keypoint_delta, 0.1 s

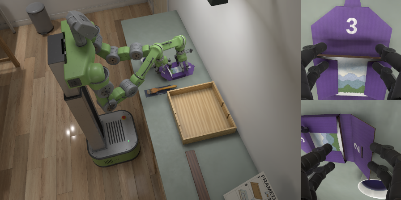R 12 1330 1269, 18 95 27, -94 25 -24, 61, tips 18 -38 147, 18 39 147, -18 38 146, -18 -38 147. L 153 1391 1345, 13 99 5, 32 0 -95, 80, tips 18 48 147, 18 -48 147, -18 -48 146, -18 48 147. Base. Camera 1429, -5 80 59, 100 7 0

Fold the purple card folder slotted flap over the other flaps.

R491509497489503498514497504t500500500i500487498m500500500r500500500 L500508501501499495499500503t500500500i500500500m500501501r500500501 B500500500
